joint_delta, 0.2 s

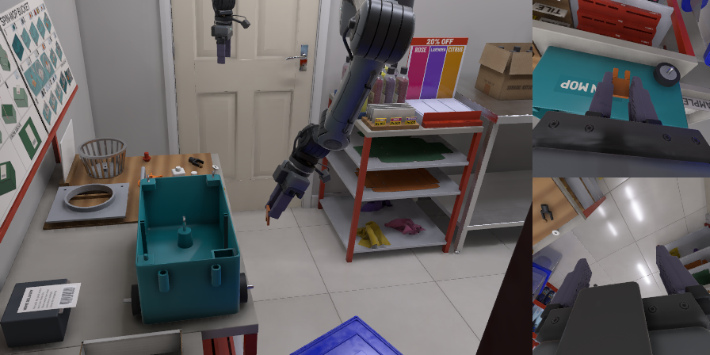R joints 101 49 -118 95 -70 6 135, 501 -329 344, 0 0 -100, 0 -100 0, 94. L joints -39 86 -41 123 21 -42 93, 216 434 162, 43 15 -89, -34 94 -1, 25. Torso joints 707. Base. Camera 133 1425 795, 9 -87 -48, -99 -13 4

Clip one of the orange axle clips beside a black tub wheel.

L495532495433483575559488 B500500500
